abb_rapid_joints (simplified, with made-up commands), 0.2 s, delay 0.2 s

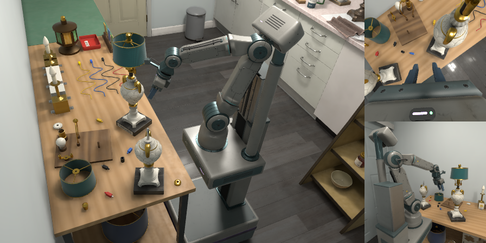R joints 13 -26 -12 133 -10 48 10, 326 -156 306, 37 -21 -91, -50 -87 0, 36. Torso joints 451. Base. Camera 674 975 1204, -31 -68 -67, -93 37 5
MoveAbsJ [13.3,-26.4,-11.7,133.4,-9.7,47.8,10.0], v10, fine, tool0;
g_MoveTo 36.2;
Set_torso [450.6];
Set_base [0.0,0.0,0.0];

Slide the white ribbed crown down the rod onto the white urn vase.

MoveAbsJ [13.3,-26.5,-11.8,133.5,-9.7,47.9,9.9], v100, fine, tool0;
Set_base [14.1,0.3,2.9];
